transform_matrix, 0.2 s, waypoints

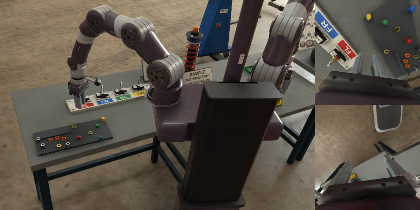R 269 -365 229, 0 0 -100, 0 100 0, 94. L 349 513 91, 0 -1 -100, -92 40 -1, 27. Base. Camera -859 378 1013, 78 -15 -60, -12 -99 9
right matrix: -1.000 0.000 -0.002 0.269 0.000 1.000 0.000 -0.365 0.002 0.000 -1.000 0.229; gripper: 0.094
left matrix: -0.397 -0.918 0.003 0.349 -0.918 0.397 -0.009 0.513 0.007 -0.006 -1.000 0.091; gripper: 0.027
base: 0.000 0.000 0.000

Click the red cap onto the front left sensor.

right matrix: -1.000 0.000 -0.001 0.269 0.000 1.000 0.000 -0.366 0.001 0.000 -1.000 0.229
left matrix: -0.401 -0.916 -0.004 0.295 -0.916 0.401 -0.010 0.512 0.011 0.000 -1.000 0.077
base: 0.000 -0.001 0.000
